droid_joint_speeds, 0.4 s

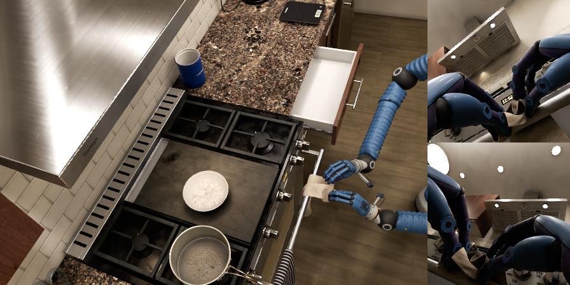R joints 33 31 -55 80 -105 -51 143, 874 -172 771, 98 16 -10, 10 1 100, 18, tips 15 26 144, 23 59 142, 6 59 142, -11 57 138. L joints 38 11 -50 63 17 31 28, 884 -125 752, 60 -76 -25, -29 8 -95, 0, tips 8 -36 143, 16 -45 143, 5 -49 145, -11 -42 138. Torso joints 366. Camera 1418 565 2310, -9 -61 -79, -92 36 -17

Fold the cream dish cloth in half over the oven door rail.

[0.00, 0.00, -0.01, -0.01, -0.01, -0.01, 0.01, 0.96, 0.000, 0.019, 0.001, 0.000, -0.011, 0.000, 0.000, -0.013, 0.000, 0.000, -0.012, 0.000, 0.00, 0.00, 0.00, 0.00, 0.00, 0.00, 0.00, 1.00, 0.000, 0.000, 0.000, 0.000, 0.000, 0.000, 0.000, 0.000, 0.000, 0.000, 0.000, 0.000, 0.000]
